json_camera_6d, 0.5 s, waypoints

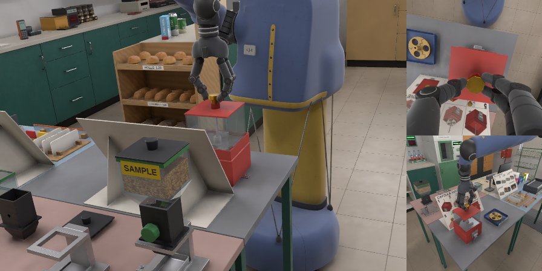R 31 -129 1369, 8 93 36, 93 6 -35, 28, tips 0 -26 176, 15 24 178, -15 26 178. Base. Camera 654, -9 -93 -36
{"arm": {"position": [0.031, -0.129, 1.369], "rotation": [0.349, -0.370, 0.861, 0.934, 0.056, -0.354], "gripper": 0.028, "thumb": [0.000, -0.026, 0.176], "index": [0.015, 0.024, 0.178], "middle": [-0.015, 0.026, 0.178]}, "base": [0.000, 0.000, 0.000]}

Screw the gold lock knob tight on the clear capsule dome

{"arm": {"position": [0.031, -0.129, 1.369], "rotation": [0.477, -0.359, 0.802, 0.875, 0.108, -0.472], "gripper": 0.014, "thumb": [0.000, -0.002, 0.167], "index": [0.015, 0.008, 0.172], "middle": [-0.015, 0.009, 0.172]}, "base": [0.000, 0.000, 0.000]}
